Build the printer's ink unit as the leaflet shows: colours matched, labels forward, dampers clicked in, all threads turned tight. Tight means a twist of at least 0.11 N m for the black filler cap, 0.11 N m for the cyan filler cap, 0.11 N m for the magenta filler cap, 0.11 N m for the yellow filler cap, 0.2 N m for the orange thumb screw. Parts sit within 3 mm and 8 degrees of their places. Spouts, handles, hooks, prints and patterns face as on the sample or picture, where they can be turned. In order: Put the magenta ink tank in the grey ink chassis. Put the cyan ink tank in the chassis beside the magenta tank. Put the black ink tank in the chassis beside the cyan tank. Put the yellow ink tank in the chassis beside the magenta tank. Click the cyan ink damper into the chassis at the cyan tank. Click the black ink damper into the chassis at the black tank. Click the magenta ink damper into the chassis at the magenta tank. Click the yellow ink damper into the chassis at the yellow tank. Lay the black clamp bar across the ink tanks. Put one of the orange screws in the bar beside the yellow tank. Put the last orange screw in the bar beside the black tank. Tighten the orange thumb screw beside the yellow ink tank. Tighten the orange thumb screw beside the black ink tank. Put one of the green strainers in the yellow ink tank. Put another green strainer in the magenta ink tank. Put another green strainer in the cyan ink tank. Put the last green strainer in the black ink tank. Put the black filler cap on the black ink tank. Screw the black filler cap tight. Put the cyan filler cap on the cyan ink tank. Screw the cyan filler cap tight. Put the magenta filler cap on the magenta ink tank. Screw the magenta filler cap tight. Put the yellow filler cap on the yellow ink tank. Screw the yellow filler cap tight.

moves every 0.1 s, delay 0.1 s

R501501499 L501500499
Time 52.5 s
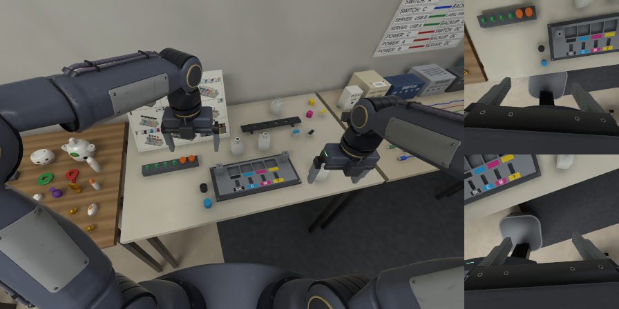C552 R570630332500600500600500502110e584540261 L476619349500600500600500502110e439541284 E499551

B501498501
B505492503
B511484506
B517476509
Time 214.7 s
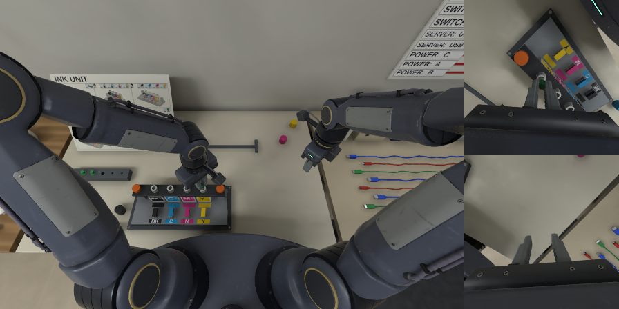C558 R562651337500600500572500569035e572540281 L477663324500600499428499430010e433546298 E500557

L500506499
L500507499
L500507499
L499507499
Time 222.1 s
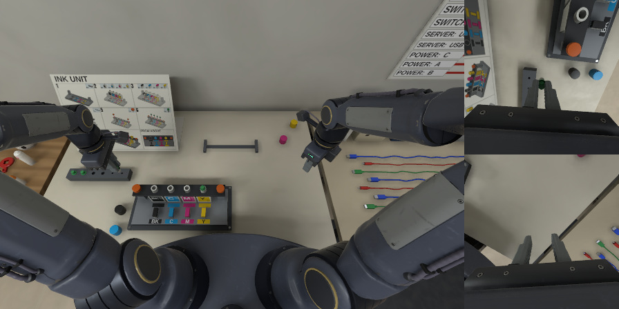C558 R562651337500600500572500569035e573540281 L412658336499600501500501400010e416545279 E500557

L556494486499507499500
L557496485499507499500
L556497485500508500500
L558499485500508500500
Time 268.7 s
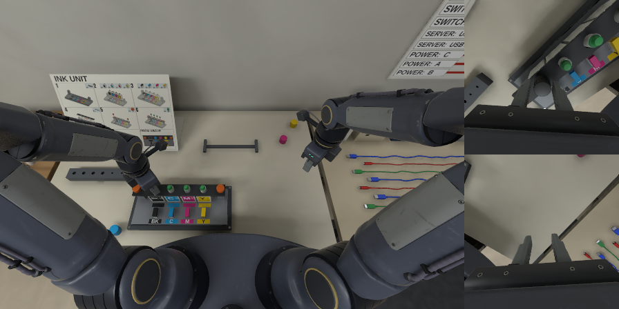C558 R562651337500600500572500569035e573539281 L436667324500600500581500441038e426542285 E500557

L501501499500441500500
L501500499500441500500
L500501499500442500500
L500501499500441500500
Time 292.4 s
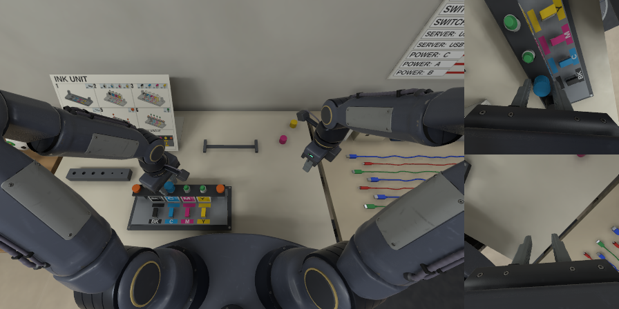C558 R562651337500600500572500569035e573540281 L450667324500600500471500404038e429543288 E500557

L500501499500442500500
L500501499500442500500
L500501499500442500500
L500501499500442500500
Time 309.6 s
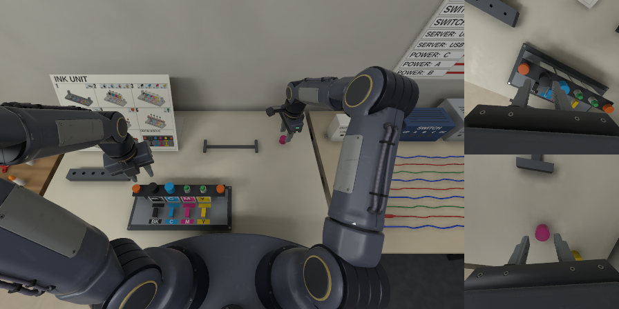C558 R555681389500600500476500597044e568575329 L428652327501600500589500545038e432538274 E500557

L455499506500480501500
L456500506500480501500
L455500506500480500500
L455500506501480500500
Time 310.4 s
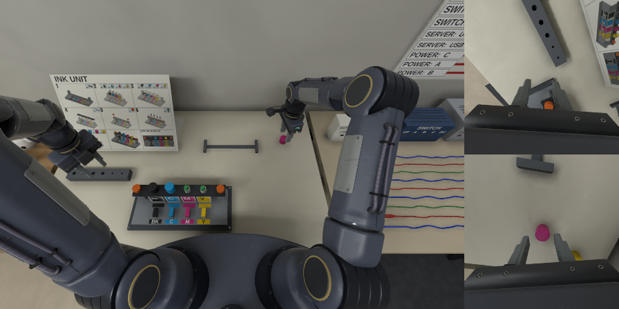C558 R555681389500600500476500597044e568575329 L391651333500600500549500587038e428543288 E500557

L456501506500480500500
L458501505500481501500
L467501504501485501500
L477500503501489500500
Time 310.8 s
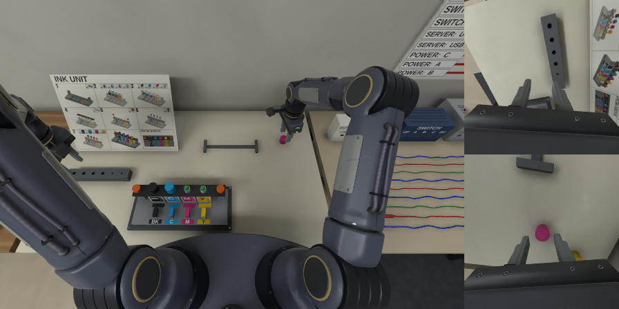C558 R555681389501600500476500597044e569575328 L373652335500600499524501597038e423549296 E500557

L489500501
hold
L501500499500500501500
L501500499
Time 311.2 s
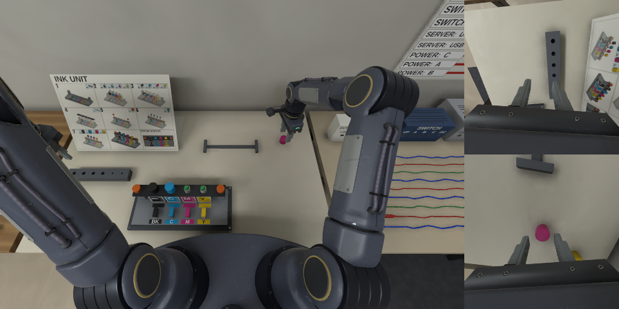C558 R555681389501600500476500597044e569575328 L369652336501600500517500599038e422550298 E500557

hold
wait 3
L502500499
hold
hold
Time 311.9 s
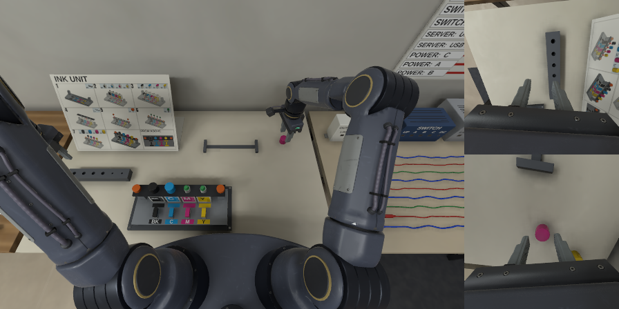C558 R555681389501600500476500597044e568575329 L369651336500600500517500599038e422550297 E500557

hold
R500508500
R500516500
R500521499 L500501499
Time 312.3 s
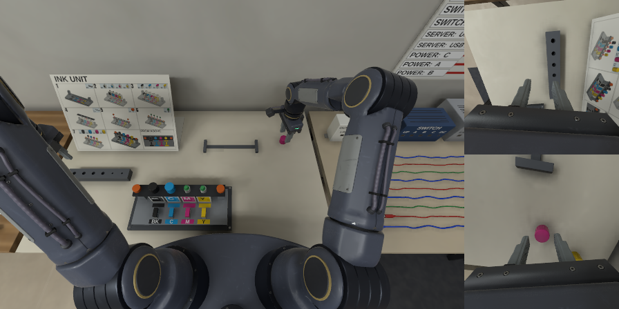C558 R555684389501600500476501597044e568577330 L369651336500600500517500599038e422550298 E500557

R500518499
R500512499
hold
hold
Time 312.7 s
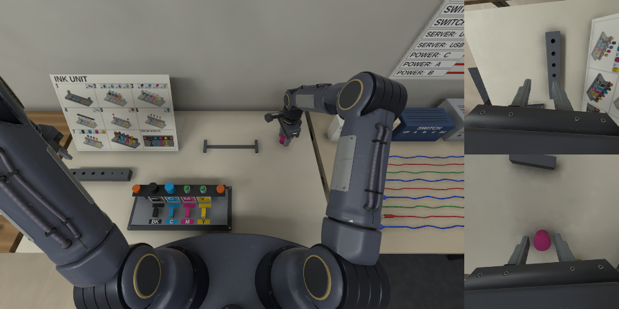C558 R555689389501600500477500597044e568580331 L369652336500600500517500599038e422550298 E500557

R500500499500500500460
R500500499500500500460
R500500499500500500460
R501501499
hold
R501501499501500500471
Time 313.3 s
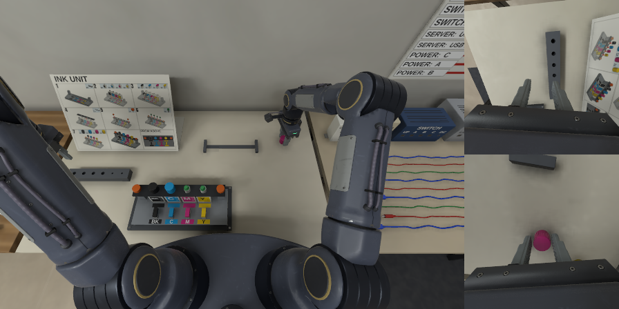C558 R555689389501600500477501597028e568580331 L369652336500600500517500599038e422550298 E500557

hold
hold
L501500499
hold
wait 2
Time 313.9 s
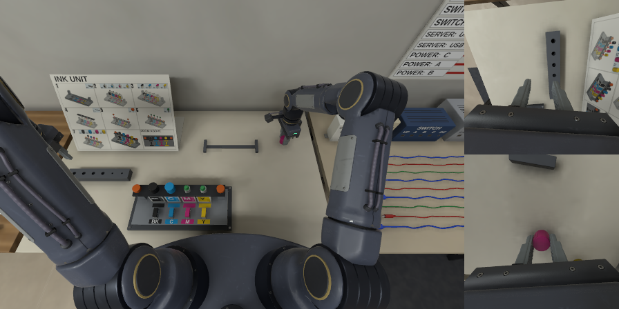C558 R555689389501600500477500597028e568579331 L369651336500600500517500599038e422550298 E500557

R499495498500498500500
R495488496500496500500
R485480489500491500500
R474477481500487500500
R465477474500484500500
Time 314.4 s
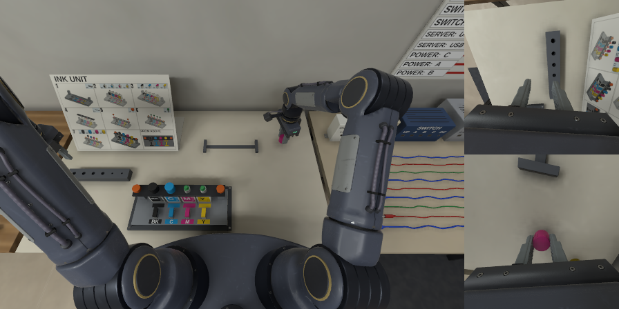C558 R551683386501600500468500595028e567573328 L369651336500600500517500599038e422550297 E500557

R459479471499483500500
R458483470499483500500
R457485468499482501500
R456486467500482501500
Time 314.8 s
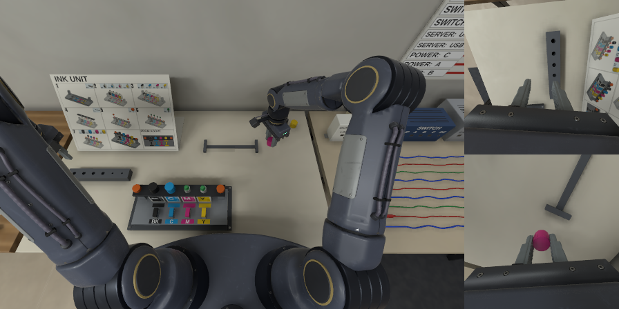C558 R534675375501600500446500584028e561564322 L369651336500600500517500599038e422550298 E500557

R456486468500482500500
R455487468500482500500e480486489
R457489469500483500500e480488490
R457490468499482501500e481491491
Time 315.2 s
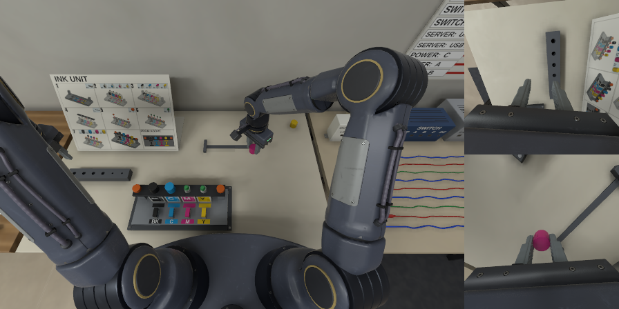C558 R516669361501600500426500567028e554558317 L369652336500600500517500599038e423550298 E500557

R456490467499482501500e482493492
R457490468500482500500
R457491468500483500500
R455491467500482500500
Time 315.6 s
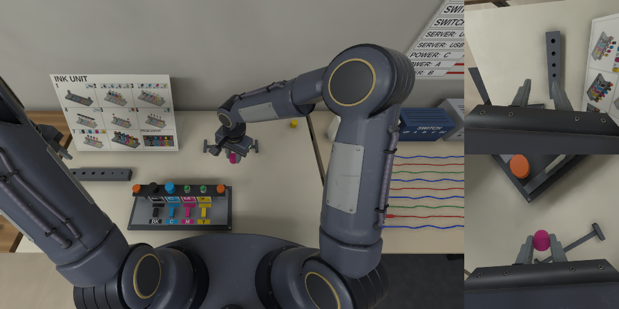C558 R497665348501600500411500546028e545555314 L369651336500600500517500599038e423550298 E500557

R456492468500482500500
R455493467500482501500
R456494468500483501500
R460496470500484500500
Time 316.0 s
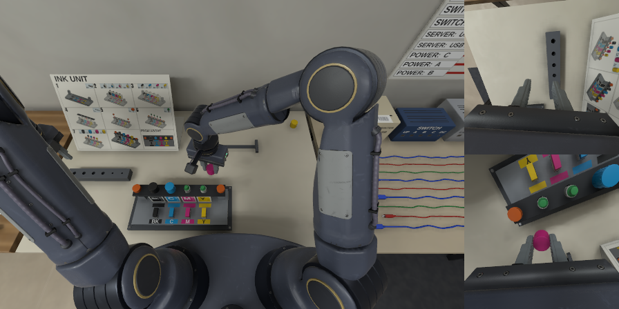C558 R479661335500600500402500522028e535555312 L369651336500600500517500599038e423550298 E500557

R464497473500485500500
R473501480500489500500
R482503487500489501500
R492503494499473501500
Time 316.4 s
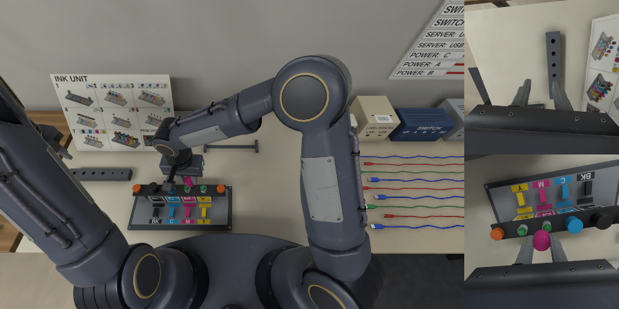C558 R465660325501600500400501503028e527557311 L370651336500600500517500599038e423550298 E500557

R499501497499454501500
R502501499500444500500
R501501499500443500500
R501501499500442500500
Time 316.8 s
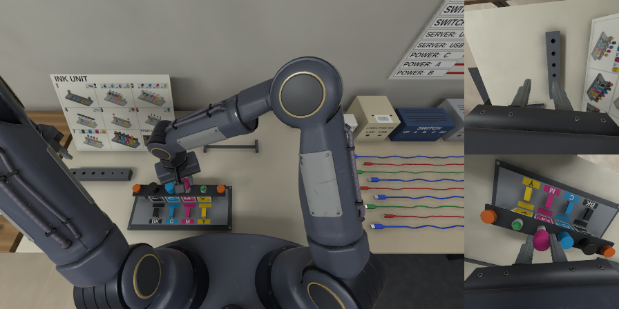C558 R464661324500600500418500443028e530562317 L370651336500600500517500599038e423550298 E500557

R501500499500445500500
R501501499500465500500
R501501499500486500500
hold
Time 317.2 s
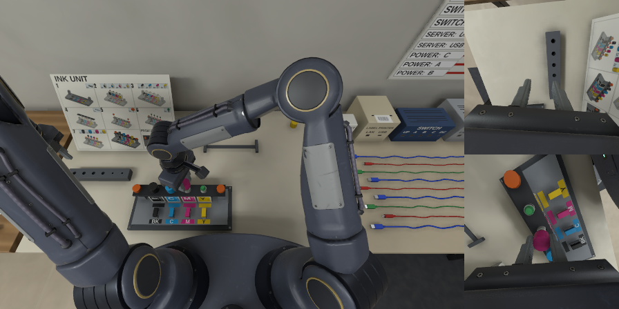C558 R464661324501600500467500406028e533566321 L370651336500600500517500599038e423550298 E500557

hold
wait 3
R502500499
hold
hold
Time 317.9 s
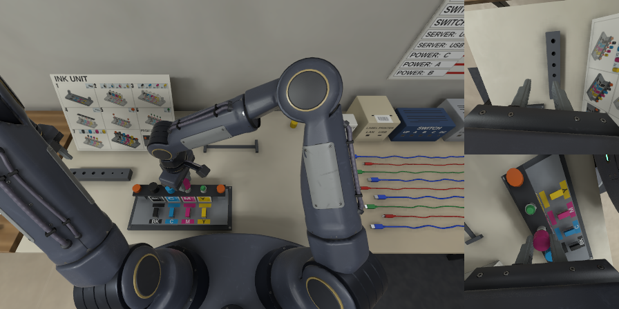C558 R464661324500600500468500405028e533565321 L370651336500600500517500599038e423550298 E500557

R501501499
hold
R501502499
R501503499
R501505499
R501506499
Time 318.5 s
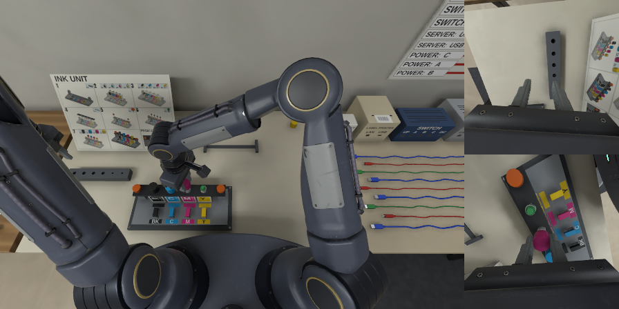C558 R464662324500600500468500405028e533566321 L370651336500600500517500599038e423550298 E500557

R501506499
R501506499
R501507499
R501507499
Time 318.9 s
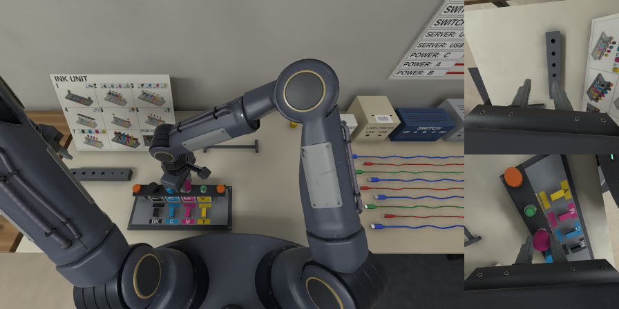C558 R464664324500600500468500405028e532567322 L370651336500600500517500599038e423550298 E500557

R500506499
R500506499
R501505499
R501503499
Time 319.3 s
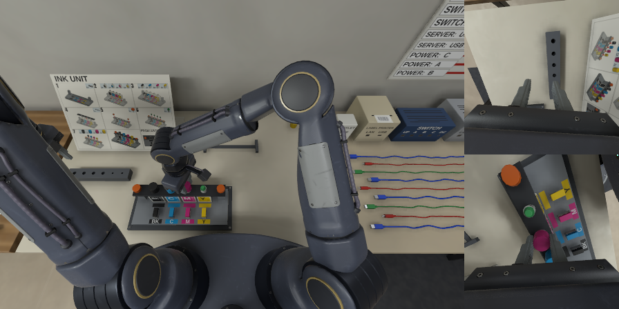C558 R464666324500600500467500405028e531568322 L370651336500600500517500599038e423550298 E500557

hold
hold
R501501499
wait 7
R501502499499523500505
R501503499499546500500
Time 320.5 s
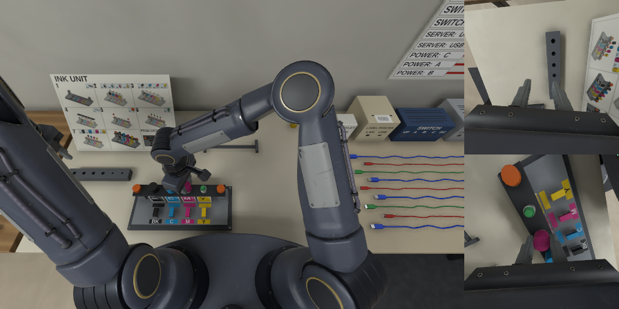C558 R464666324500600500457500410028e531567322 L370651336500600500517500599038e423550298 E500557

R501503499500558500500
R501503499500559500500
R501503499500560500500
R501503499500560500500
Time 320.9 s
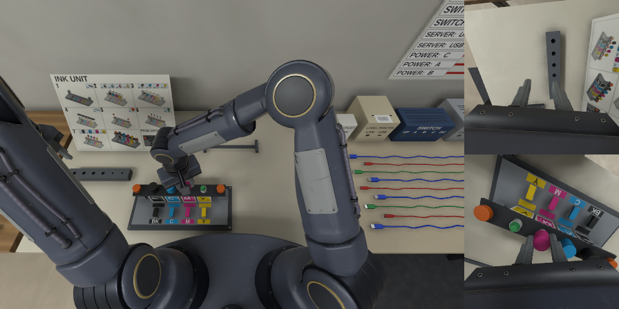C558 R464666324500600500405500470028e527562316 L370651336500600500517500599038e423550298 E500557

R501503499500559500500
R501503499500558500500
R501503499500560500500
R501503499500560500500
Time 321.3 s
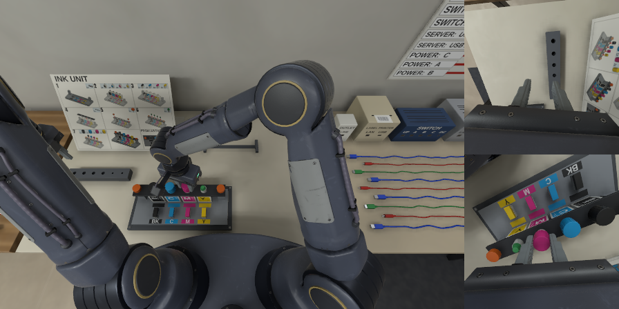C558 R464666324500600499413500550028e523558310 L370651336500600500517500599038e423550298 E500557

R501503499500560500500
R501503499500558499500e483493478
R501503499500559499500
R501503499500561499500
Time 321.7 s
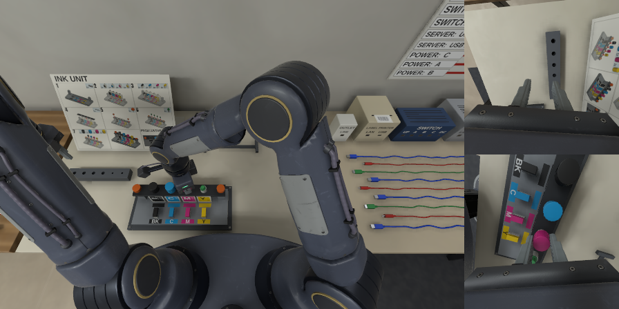C558 R464666324500600499480501598028e517555301 L370651336500600500517500599038e423550298 E500557

R501503499500559500500
R500503499500560500500
R500503499500560499500
R500503499500560499500
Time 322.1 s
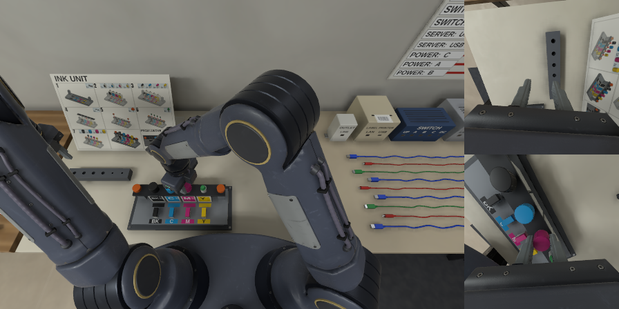C558 R464666324500600499560501580028e511553293 L370651336500600500517500599038e423550298 E500557

R500503499500559500500
R500503499501559500500
R500503499501560500500
R501503499500559500500
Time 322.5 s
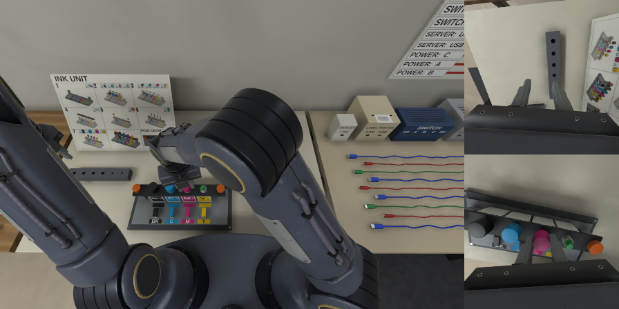C558 R464666324500600500599500510028e505554285 L370651336500600500517500599038e423550298 E500557

R501503499500560500500
R501503499500559499500e480507477
R501503499500558499500
R501503499500559499500
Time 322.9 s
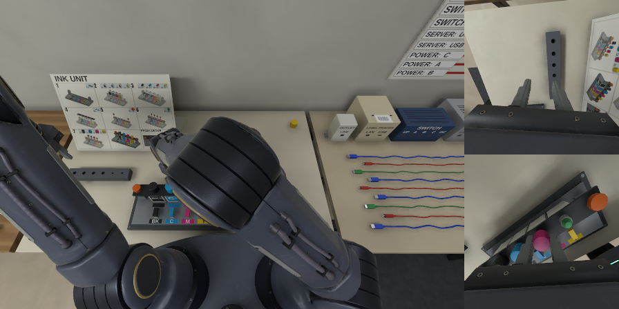C558 R464667324500600499574500432028e498556277 L370651336500600500517500599038e423550298 E500557

R501503499500559499500
R501503499500560499500
R501503499500560499500
R501503499500556500510
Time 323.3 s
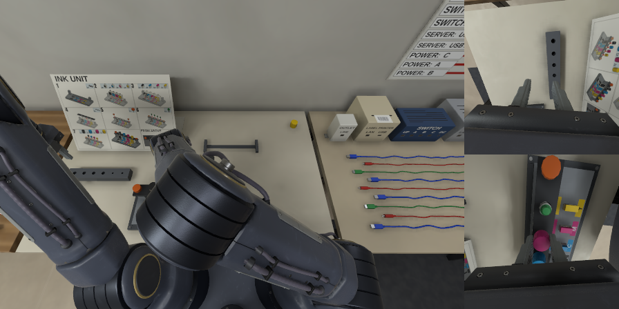C558 R464667324500600499499499400028e491561269 L370652336500600500517500599038e423550298 E500557

R501502499500536500500
hold
hold
R501501499500497500500
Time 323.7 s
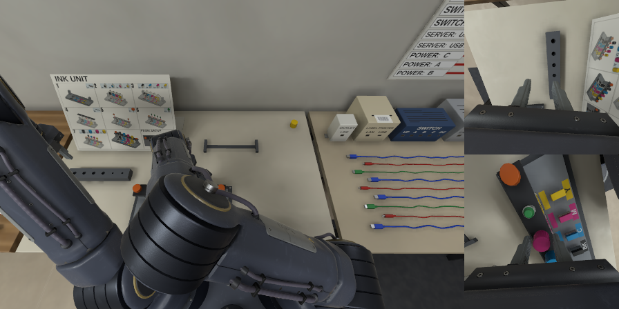C558 R464667324500600499468499405038e489563266 L370652336500600500517500599038e423550298 E500557

R501501499500477500500e503497503
R501501499500456500500
R501501499500443500500
R500500500500442501500
